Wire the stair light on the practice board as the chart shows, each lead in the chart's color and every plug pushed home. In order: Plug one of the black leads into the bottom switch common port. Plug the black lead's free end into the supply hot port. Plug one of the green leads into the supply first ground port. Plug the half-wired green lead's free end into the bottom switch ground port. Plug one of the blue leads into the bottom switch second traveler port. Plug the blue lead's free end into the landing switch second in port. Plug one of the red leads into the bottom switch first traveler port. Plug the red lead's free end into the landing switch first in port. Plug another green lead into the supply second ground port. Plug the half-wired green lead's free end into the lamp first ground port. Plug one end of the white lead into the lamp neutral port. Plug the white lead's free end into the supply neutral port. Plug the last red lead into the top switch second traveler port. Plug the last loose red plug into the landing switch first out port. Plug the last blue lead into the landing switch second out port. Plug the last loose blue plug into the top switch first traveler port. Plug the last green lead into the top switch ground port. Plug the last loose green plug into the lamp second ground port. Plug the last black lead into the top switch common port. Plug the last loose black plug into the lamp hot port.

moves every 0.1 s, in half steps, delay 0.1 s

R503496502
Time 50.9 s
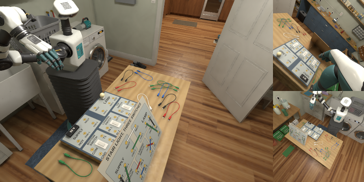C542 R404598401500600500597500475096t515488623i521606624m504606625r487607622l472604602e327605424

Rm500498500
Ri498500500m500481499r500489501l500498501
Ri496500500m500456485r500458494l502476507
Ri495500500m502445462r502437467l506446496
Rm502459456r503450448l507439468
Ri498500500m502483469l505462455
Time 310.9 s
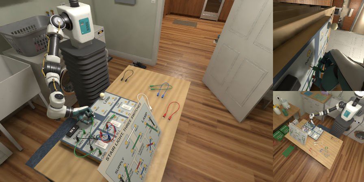C542 R441692390576554463540506591001t519535606i518557608m506545563r490543556l478542551e368645457

R499510504
R498514503t503517490i504483489
R499514502t503519488i504481487
R498516503
R496520502
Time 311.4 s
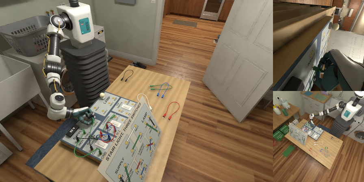C542 R441694390576554463540506591001t518535605i518557608m506545563r490543556l478542551e369644456

R497522501
hold
R497516501
hold
hold
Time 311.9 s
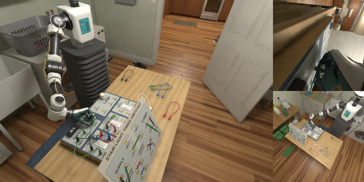C542 R441695390576553463540506591001t517536605i518558609m506545563r490543556l478542551e371643456

R496504502t503510495i502488494
R496496502t500501500i500498500
R499496502t500498500i500502500
R501494503t500496500i500504499
R502490504t500495501i500504499
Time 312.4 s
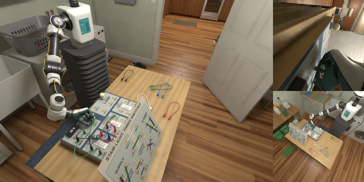C542 R441695390576554463540506591003t517535605i518560609m506545563r490543556l478542551e370644456

R501482503t500497500
R501480503t500500499
R501482503t500501500i500501500m500499505r500499502l500500502
R501486503t500500501m500499506r500498506l501498505
Rm500500506r500499505l501497504
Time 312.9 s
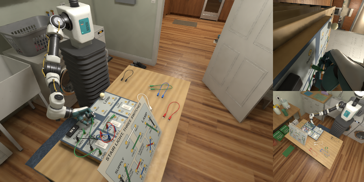C542 R441692390576554463540506591007t517532605i518563608m506545566r490542557l478542552e369644456

Rm500500506r500499503l501498505
Rm500499505r500498503l500500503
Rt500505500i500494499m500499504r500499505l501500504
R501498506
R503498507
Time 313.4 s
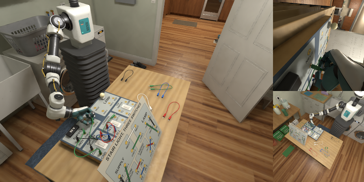C542 R441692389576554463540506591003t517534606i518561608m506543574r490540565l479539559e368644456

R503498507t501498500i500499500
Rt502505496i502492496m500500499r500500499l500500498
R499498504t502513492i503486491m500500497r500500497
Rt503520488i504481487l501500497
Ri503482488m500500497r500500497l501500497
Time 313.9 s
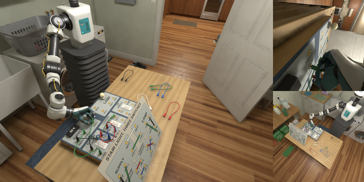C542 R442692390576554463540506591000t518536605i519558607m506544572r490540564l479539558e369645456

Rm500500497r500500497
R499502502i504481488m500500497r500500497l500500498
R499508502m500500497r500500497l500500498
R499514504m500500497l500500498
R498518503m500500497r500501497l500501498
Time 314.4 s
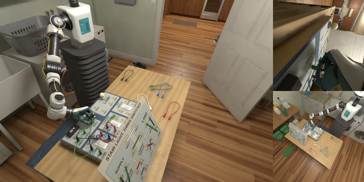C542 R442692390576554463540506591000t517537605i518558608m506544567r491540560l479539554e369644456

R499522502
R499526502t504517490m500501497l500501498
R498524503
Rr499501499l500501499
hold
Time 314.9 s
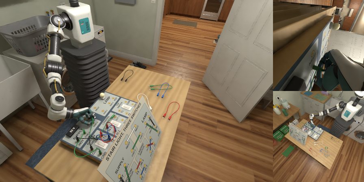C542 R442694390576554463540506591000t515537604i518558608m506545563r491541557l479541552e371643456

hold
R498506503r500502499l500501499
R498498503
R499494504
R499492504
hold
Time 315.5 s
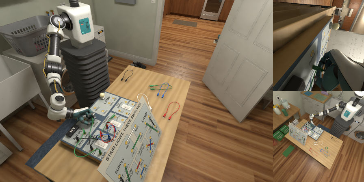C542 R442694390576554464540506591000t516537605i518558608m506545563r490543556l478542551e370644456

hold
Rt502514493i503485491
Rt500505498i501494498
Rt500499500i500501500
Rt500496501i499503499
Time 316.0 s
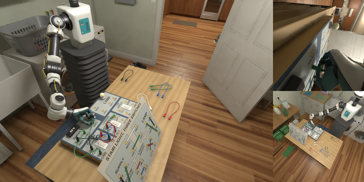C542 R442694390576554463540506591000t517536605i519558608m506545563r490543556l478542551e369644456

Rt500495501i499505499
R501496503t500494500i499505499m500499505r500498504l500498503
Rt501497500m500498507r500499504l500499503
Ri500501500m500499508r500498507l501498506
Rm500500506l501499503
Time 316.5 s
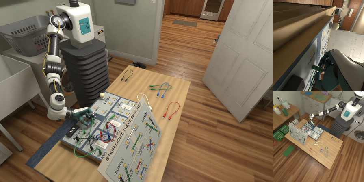C542 R442694390576554463540506591009t517530606i518565608m506543567r490541559l478541553e370644456

Rm500501504r500500504
Rr500500502l500500502
Rr500500502
R498494503m500500501
R490488508r500500501l500500502
R481480514
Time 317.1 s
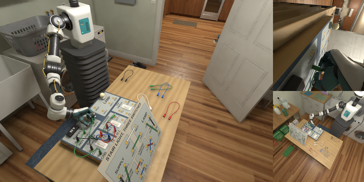C542 R441694390576554463540506591009t518530606i518565608m506544574r490541565l478540558e369644456

R472464517
R468448519
R474428516l501499500
R484412513503502502500
R499402509511506505500
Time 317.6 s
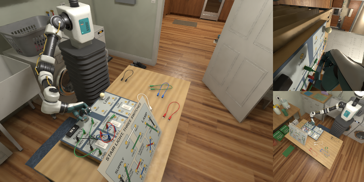C542 R435683393575554463540506591009t518530606i518565608m506543574r490541566l478539560e354645458

R514396507521512512500
R534398507531522519500
R548410508536530522500
R559428513536538525500
R564448517535542524500
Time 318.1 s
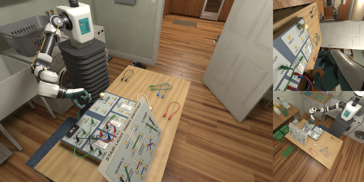C542 R440658395561571466554494584009t518530606i518565608m506543574r490541566l479539559e356639453

R566464521532548520500
R561478520528550516500
R559490521527552514500
R555496518526554511500
R551508518524554507500
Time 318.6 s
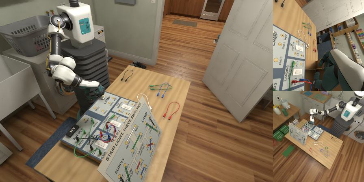C542 R455651399532590469586486550009t518530606i518565608m506543574r490541566l479539559e377644456

R546518517525556505500
R538530516527556504500
R530538516524554504500
R523554516524554504500
R517564514523554506500
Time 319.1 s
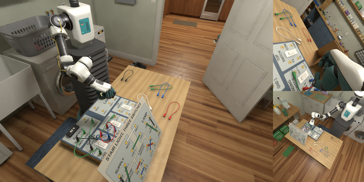C542 R466658403514597481599485498009t518530606i518565608m506543574r490541566l479539559e392650466

R508580513523554509500
R501592513523552509500
R497592512519542508500
R493588510512530508500
R495564507504516505500
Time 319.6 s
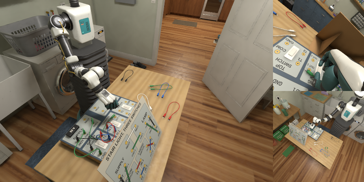C542 R467680407502600499587498452009t518530606i518565608m506543574r490541566l479539559e398656477

R497542505
R501516503
hold
hold
hold
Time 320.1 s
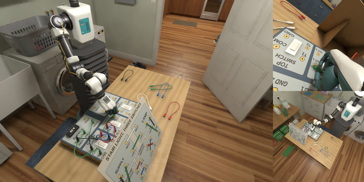C542 R467691407500600501584500445009t518530606i518565608m506543574r490541566l479539559e398658480

R501510488
R504524473
R504526473
R503524485
R501520496498498499500
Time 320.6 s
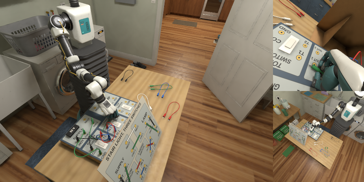C542 R468696402500600501584501446009t518530606i518565608m506543574r490541566l479539559e400656478

R499518502
R498510503
hold
hold
Rt500505501i500496501
hold
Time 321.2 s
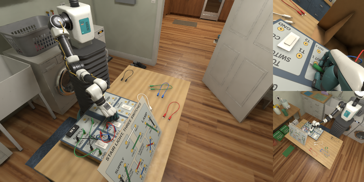C542 R468700402501600500584500446009t518530606i518564607m506543574r490541566l479539559e400656477

Ri501495500
Rt500502500i501495500
Ri501495500
Rt500499499i500497499
Rt501507495i502491495m500500498r500500498l500501498
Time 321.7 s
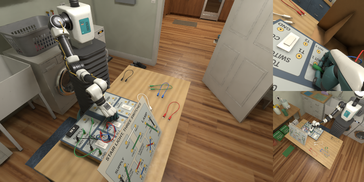C542 R468699402501600500584500446002t518535607i518560608m506543574r490541566l479539559e400656477

Rt502514491i503486491m500500497r500500497
Rt502516490i503485490m500500497l501500497
Rt502516491i503484491m500500497r500500497l501500498
Rt502516492m500500497r500500497l501500498
Ri503484492m500500497l500500498
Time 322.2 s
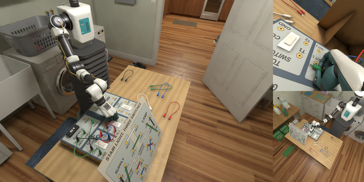C542 R468700402500600501584500446000t518536604i519558606m506543571r490540562l479539556e400656477

Rt502516491m500500497r500500497l500500498
R499496504
R499490504m500500497r500501497l500501498
R501476503
R501454503
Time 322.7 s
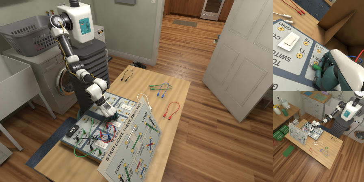C542 R467699402500600501584500446000t518536605i519557607m506544566r490541558l479540553e399656477

R501432503497500501500i503484490m500501498r499501499l500501498
R502414501494496498500
R501400503489488498500
R498392506481478496500i503484489m500501499r500501499
R498392513472470495500
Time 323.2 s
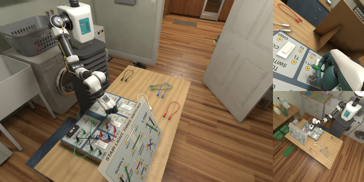C542 R468682402501600496586497450000t518536605i519557608m506545563r490542557l478541551e399655476

R495406521466464496500
R492426526458462498500
R490454532455460498500
R488482535454462500500
R485504536451464501500
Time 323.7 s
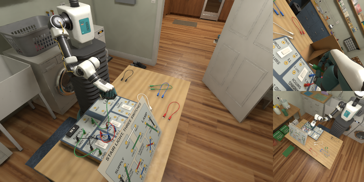C542 R466660406511593464597482484000t518536605i519557608m506545563r490543556l478541551e394658477

R482526534451468501500
R474542531447470503500
R465550522448472505500
R458556512446476509500
R458560501451480508500
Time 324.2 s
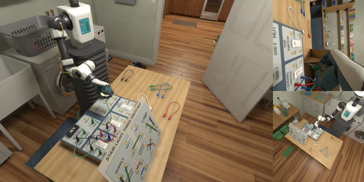C542 R461667412525568431597486521000t518536605i519557608m506545563r490543556l478541551e377670490

R465564495463486508500
R476556496477492506500
R491544499
R499526502t502515492i503483488
R502510504499500502500
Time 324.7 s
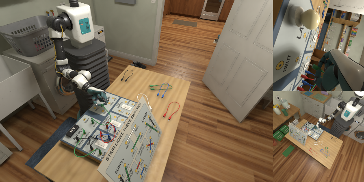C542 R453682410531547417594499534000t518536605i519557608m506545563r490543556l478541551e363673497

hold
R502498501500500500500
hold
hold
hold
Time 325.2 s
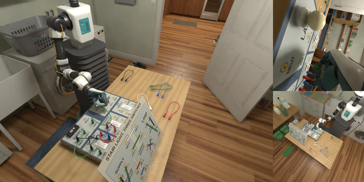C542 R453683410531547417594500534000t518536605i519557608m506545563r490543556l478541551e364673498

R500514500502500497500
R500532500503502492500
R499532502502502494500
R501522503
R502508501
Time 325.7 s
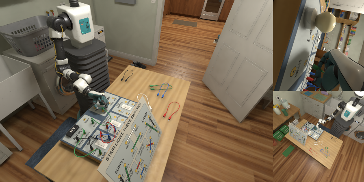C542 R453689410532547418594496534000t518536605i519557608m506545563r490543556l478541551e363673499

hold
hold
R501496503
Rt503514493i503484488
Rt503513494i503485489
R500498500t503512495
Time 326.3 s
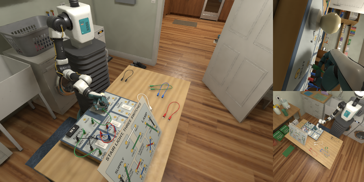C542 R453690410532547417594496534000t518536605i519557608m506545563r490543556l478541551e363674499

R501502498t502511495i503486490
R502502501i503487491
R502502504
R499502504t500511495
hold
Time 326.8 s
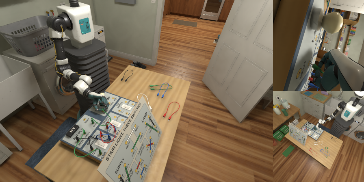C542 R453691410532547417594496534001t520536606i519557607m506545563r490543556l478541551e363674499

hold
R501502503
hold
hold
hold
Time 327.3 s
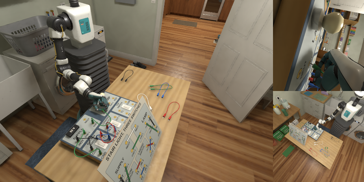C542 R453691410532547417594496534001t519536606i519557607m506545563r490543556l478541551e363674499

R501496503
R499490504501500503500
R502494504495496514500
R502498504491494523500
R502500504495496518500
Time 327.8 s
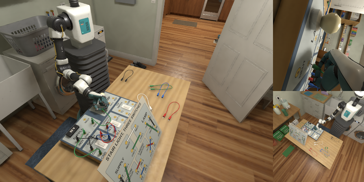C542 R453690410531547417594500535001t519535606i519557607m506545563r490543556l478541551e364674499

hold
hold
hold
hold
R500494500498500499500
R500492500
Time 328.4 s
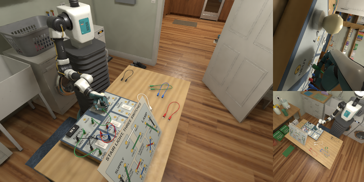C542 R453691410528548417593508536001t519535606i519557607m506545563r490543556l478541551e366674499

R501494503498500499500
R501496503
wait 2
R502496501
R502498501
R502500501
R502502501
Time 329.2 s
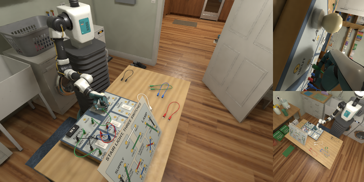C542 R453690410529547416593508536001t519535606i519557607m506545563r490543556l478541551e365674499

R501502503
hold
R499500504
hold
hold
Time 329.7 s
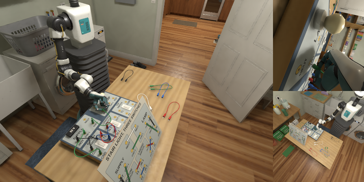C542 R453691410529547416593507536001t519536606i519557607m506545563r490543556l478541551e365674499

hold
hold
R502498501
hold
hold
